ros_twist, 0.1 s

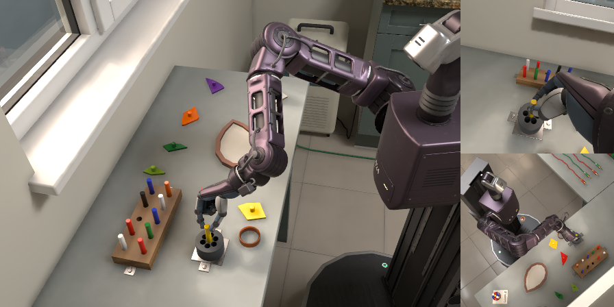R 525 84 91, 25 45 -86, 87 -49 0, 2, tips 13 29 104, 13 50 105, 5 37 56, -8 35 49, -18 34 45. Base. Camera 477 672 874, -1 -72 -70, -100 7 -5

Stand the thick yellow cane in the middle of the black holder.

twist: {linear: {x: -0.005, y: 0.001, z: -0.043}, angular: {x: 0.00, y: 0.00, z: 0.00}}
gripper: {position: 0.000}
thumb: {thumb_x: 0.000, thumb_y: 0.000, thumb_z: 0.000}
index: {index_x: 0.000, index_y: 0.000, index_z: 0.000}
middle: {middle_x: 0.000, middle_y: 0.000, middle_z: 0.000}
ring: {ring_x: 0.000, ring_y: 0.000, ring_z: 0.000}
little: {little_x: 0.000, little_y: 0.000, little_z: 0.000}
cmd_vel: {linear: {x: 0.000, y: 0.000}, angular: {z: 0.00}}
